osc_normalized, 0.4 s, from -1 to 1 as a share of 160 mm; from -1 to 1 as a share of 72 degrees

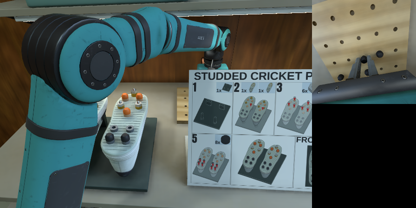R 580 -618 44, 0 0 -100, 30 95 0, 19. Base. Camera -83 -265 478, 82 -15 -55, -21 -98 -5

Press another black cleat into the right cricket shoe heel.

[-0.211, 0.263, 0.078, -0.018, -0.048, -0.011, 0.84, 0.000, 0.000, 0.000]
